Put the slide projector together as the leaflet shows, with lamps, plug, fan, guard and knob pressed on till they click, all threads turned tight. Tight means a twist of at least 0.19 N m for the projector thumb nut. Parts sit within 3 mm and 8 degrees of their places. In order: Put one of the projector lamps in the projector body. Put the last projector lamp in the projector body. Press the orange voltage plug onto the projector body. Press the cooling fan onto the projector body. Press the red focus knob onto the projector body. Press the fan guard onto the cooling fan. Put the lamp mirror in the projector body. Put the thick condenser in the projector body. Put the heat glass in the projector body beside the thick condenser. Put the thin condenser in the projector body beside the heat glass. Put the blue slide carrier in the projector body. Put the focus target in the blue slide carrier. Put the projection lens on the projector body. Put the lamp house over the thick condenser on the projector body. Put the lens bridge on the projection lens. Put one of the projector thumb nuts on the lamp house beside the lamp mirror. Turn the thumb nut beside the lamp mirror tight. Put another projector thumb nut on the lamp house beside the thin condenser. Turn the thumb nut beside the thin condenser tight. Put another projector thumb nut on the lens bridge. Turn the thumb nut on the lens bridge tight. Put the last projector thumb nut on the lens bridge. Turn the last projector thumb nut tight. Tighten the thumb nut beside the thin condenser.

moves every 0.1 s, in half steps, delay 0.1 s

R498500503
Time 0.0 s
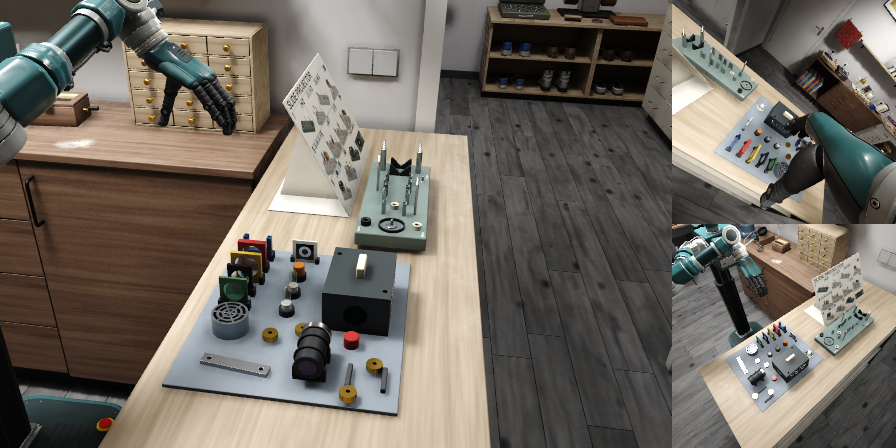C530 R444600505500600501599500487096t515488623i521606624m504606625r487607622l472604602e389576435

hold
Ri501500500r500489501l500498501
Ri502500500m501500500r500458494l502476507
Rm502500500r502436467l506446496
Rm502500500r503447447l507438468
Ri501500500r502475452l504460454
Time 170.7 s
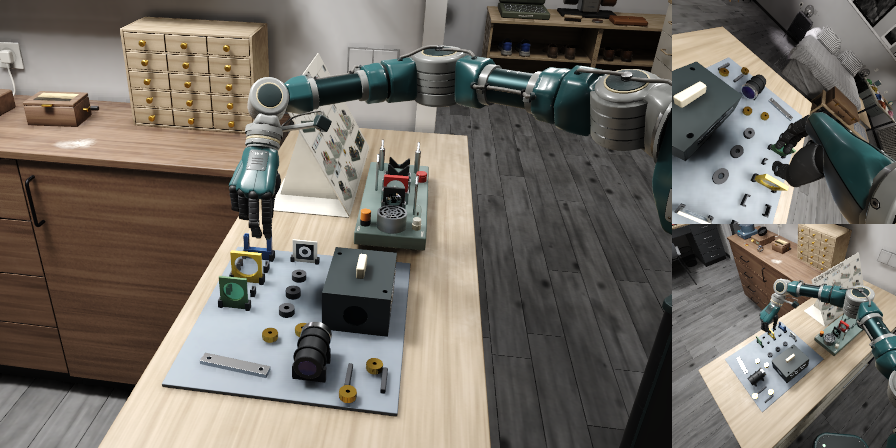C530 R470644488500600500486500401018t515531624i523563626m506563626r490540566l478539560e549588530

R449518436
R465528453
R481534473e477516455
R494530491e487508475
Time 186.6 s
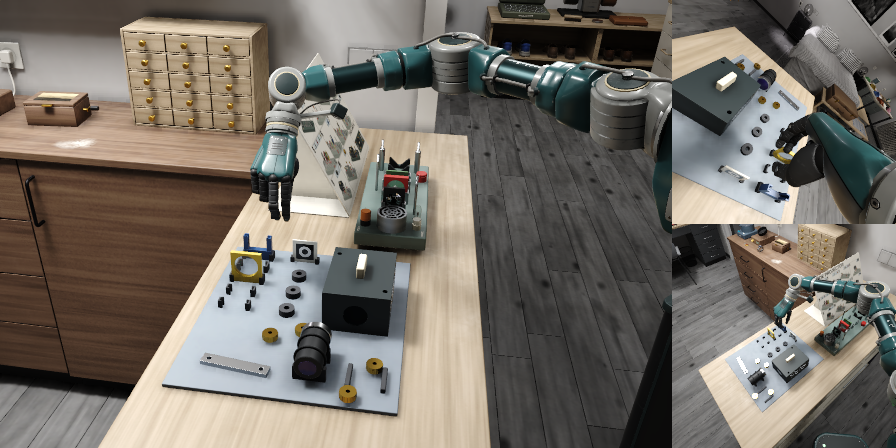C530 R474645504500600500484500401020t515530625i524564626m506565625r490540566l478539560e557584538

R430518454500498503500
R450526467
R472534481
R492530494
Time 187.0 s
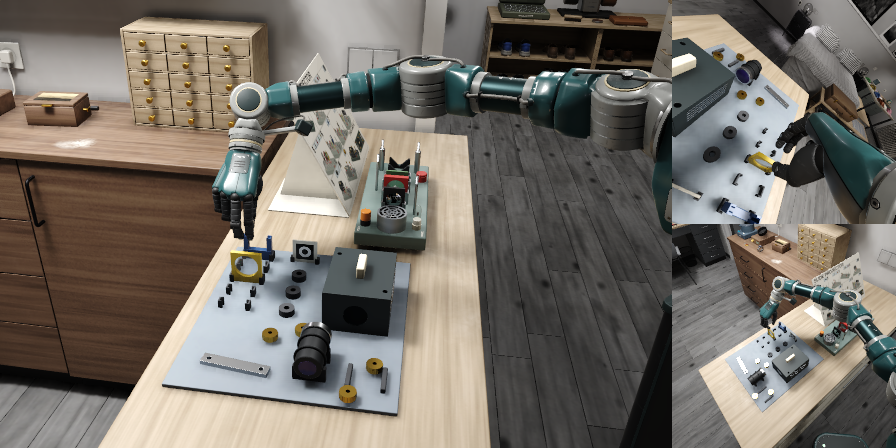C530 R464651498500600500485500401020t515530625i524564626m506565625r490540566l478539560e545590524

R501520498
R504510501
R506504499
R504500498500500500500
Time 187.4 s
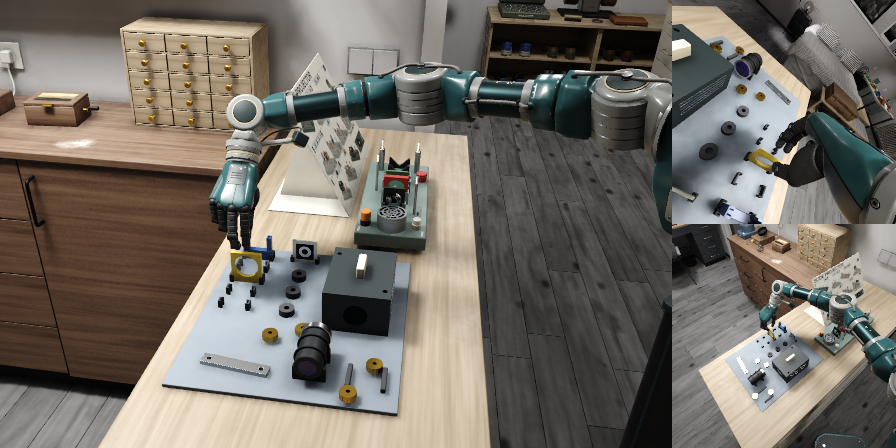C530 R464654498500600500485500401020t515530625i524564626m506565625r490540566l478539560e544591523

hold
hold
hold
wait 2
R507496500
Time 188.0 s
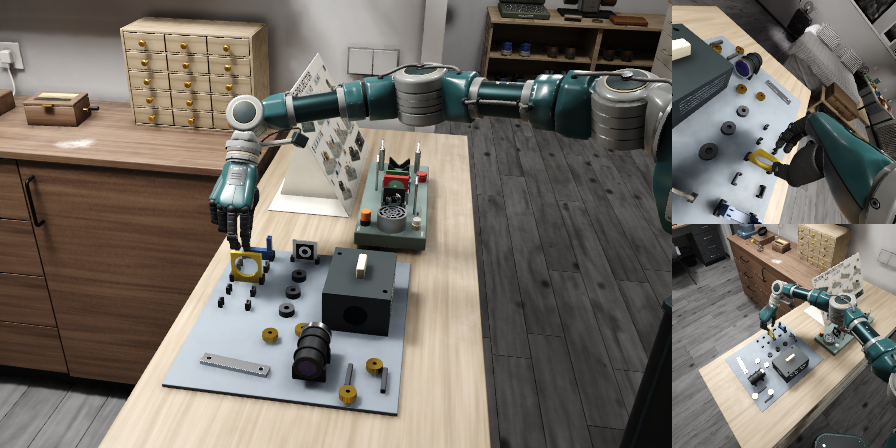C530 R464654498500600500485500401020t515530625i524564626m506565625r490540566l478539560e544591523

R510496500
hold
hold
hold
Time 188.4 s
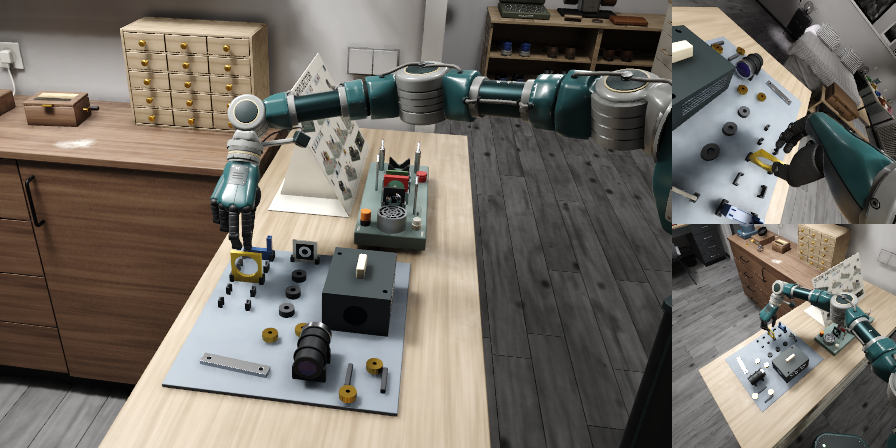C530 R464653498500600500485500401020t515530625i524564626m506565625r490540566l478539560e545591524

hold
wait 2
R504516501
R504532501
R504532498
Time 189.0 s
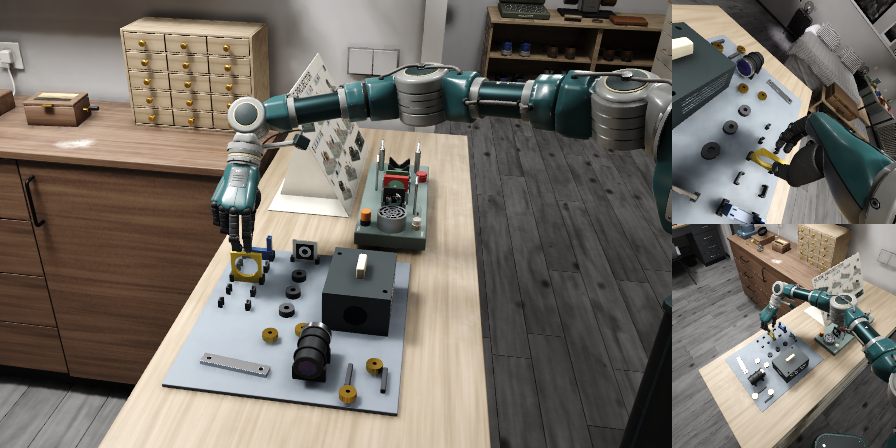C530 R464658499500600500485500401020t515530625i524564626m506565625r490540566l478539560e544592523

R504522498
R506510499
R506502499
hold
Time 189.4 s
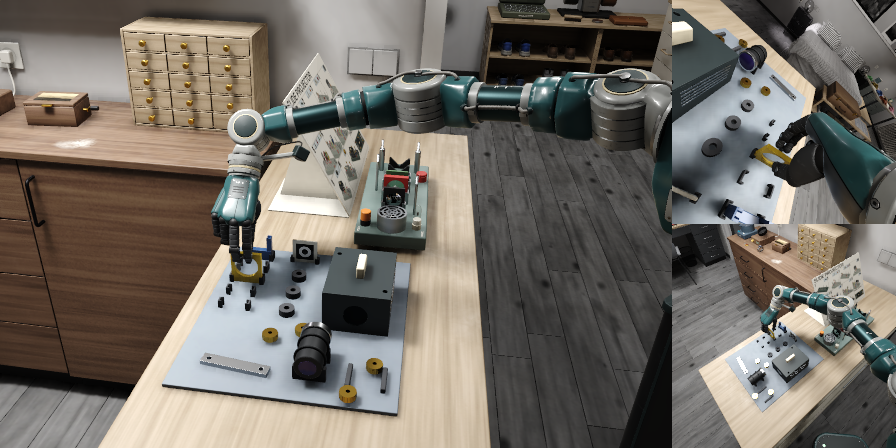C530 R464660499500600500485500401020t515530625i524564626m506565625r490540566l478539560e544594522

Rt500505500i500496500m500497500
Rt500507500i500494500m500495500
Ri500494500m500495500
Rt500506500i500493500m500495500
Rt500506500i500494500m500495500
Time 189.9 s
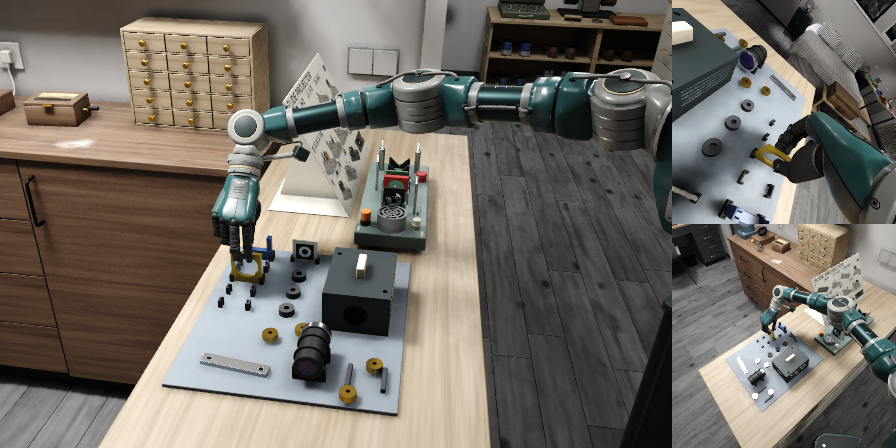C530 R464660498500600500485500401008t515536625i524559626m506560625r490540566l478539560e544594522

Rt500504500m500495500
Rt500501499i499499499m500494500
Rt501509497i499494498m500498498
Rt502518494i498491497m500495497r500500498l501501498
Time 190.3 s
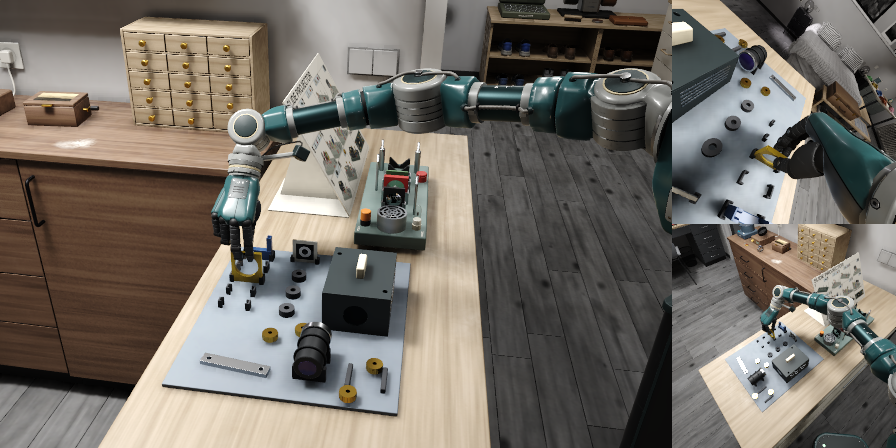C530 R464660498500600500485500401005t515536625i524556626m506556626r490540566l478539560e544594522

Rt503526490i498488496m499493495r500500497
Rt503526490i497487495m499490495l501501497
Rt503524490r500500497
Rr500500497l500500498
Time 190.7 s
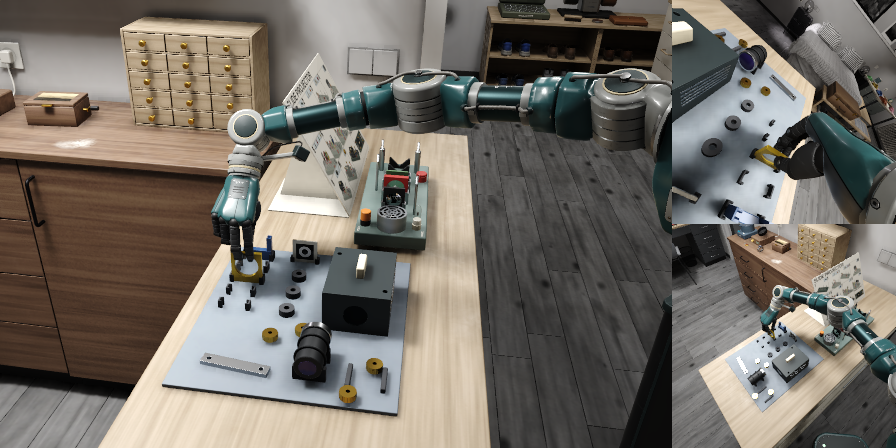C530 R464660498500600500485500401003t515539625i525556626m506557625r490540562l479540556e544594522

Rl500500498
Rr500500497l500500498
R506496499
R506482499r500501497l500501498
R506464499
R507440500500498500500
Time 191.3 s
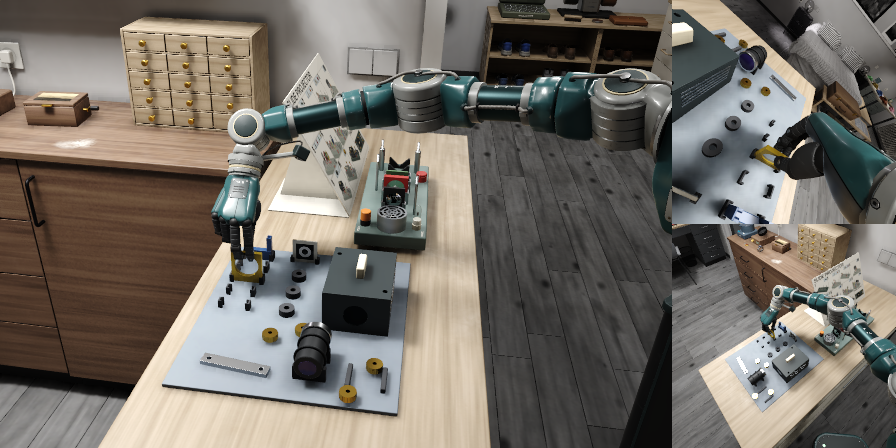C530 R464658498500600500485500401002t515539625i525556626m506557625r490540559l478541553e544592523

R514426505r500501498l500501498e505470514
R531426521500496500500
R548434536500494500500
R551450542500492500500r500501499
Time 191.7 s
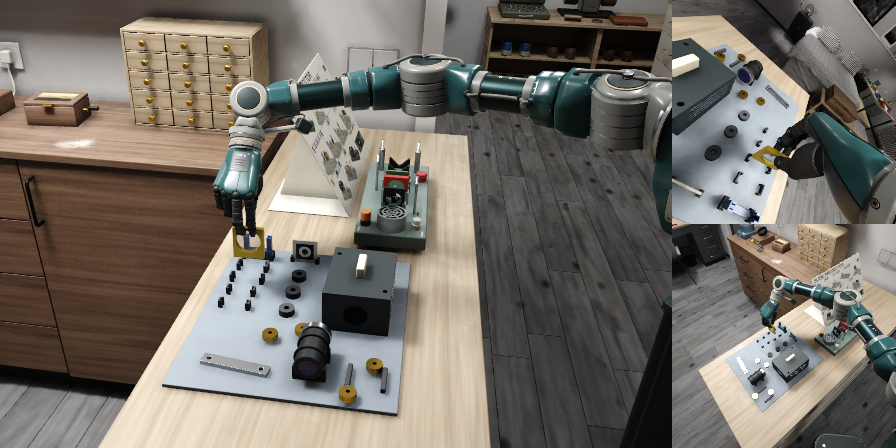C530 R468644501500600500488500401002t515539625i525556626m506557625r490541557l478542551e550586531

R545466537500492500500
R532480524
R520488513
R514492505500498500500
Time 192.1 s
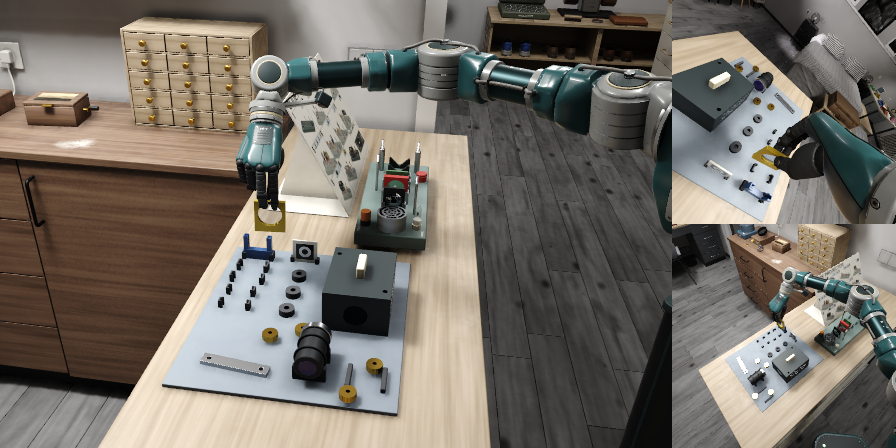C530 R476638509500600500492500400002t515539625i525556626m506557625r490542556l478542551e555583537

hold
hold
hold
B500499495
B498497482
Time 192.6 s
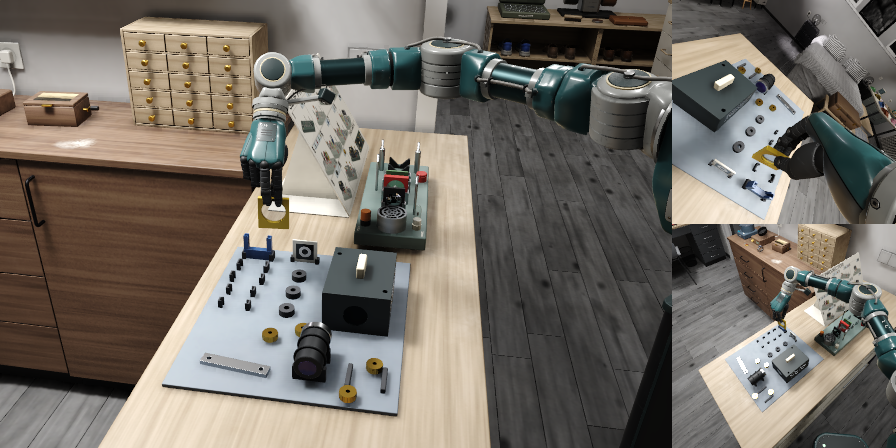C530 R477637509500600500493500400002t515539625i525556626m506557625r490542556l478542551e556583538

B497494464
B495491448
B494489439
B494489439
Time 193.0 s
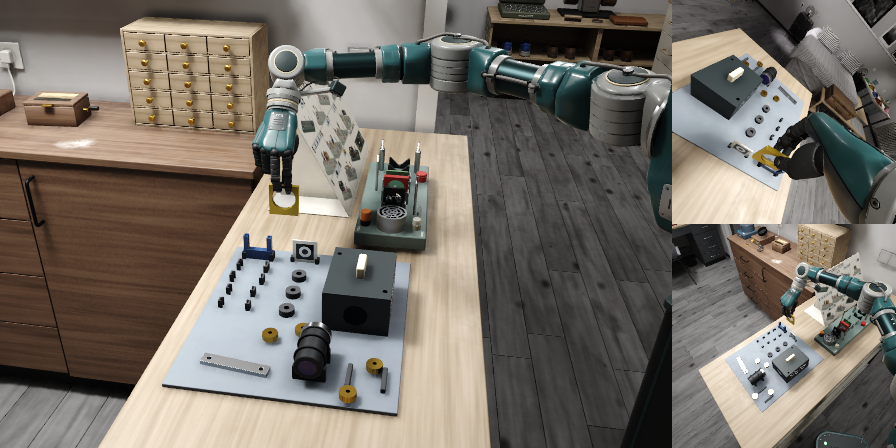C530 R486637537500600500479500402002t515539625i525556626m506557625r490542556l478542551e569583554

B495491446
R503496492500500500500 B496493459
R502496491 B498496478
hold
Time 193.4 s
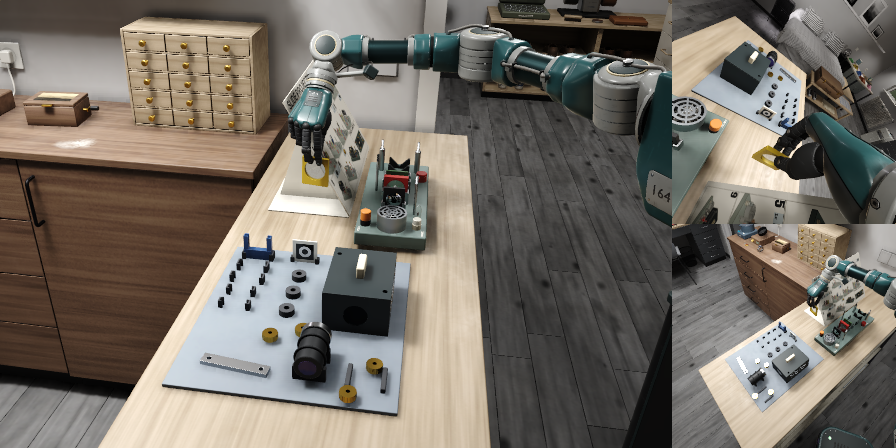C530 R498637561500600500467500406002t515539625i525556626m506557625r490542556l478542551e582583568

hold
hold
hold
hold
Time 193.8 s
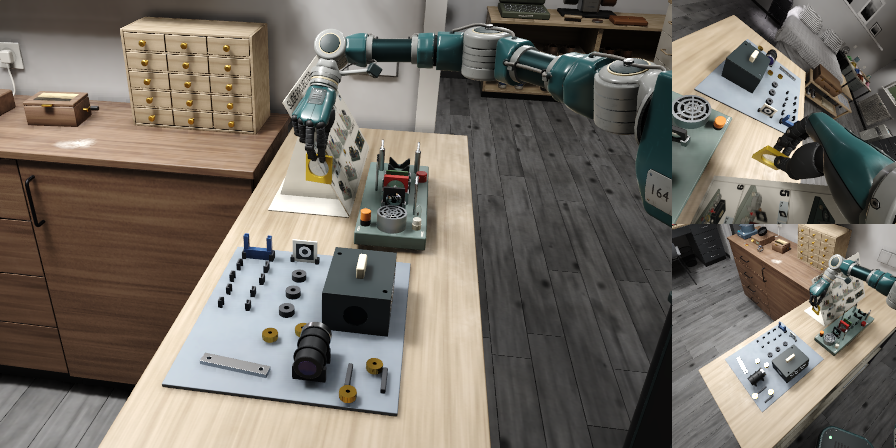C530 R497637560500600500467500406002t515539625i525556626m506557625r490542556l478542551e581583567

R515480504498498499500
R526462509500496497500
R547454521500494497500
R571458532498492496500
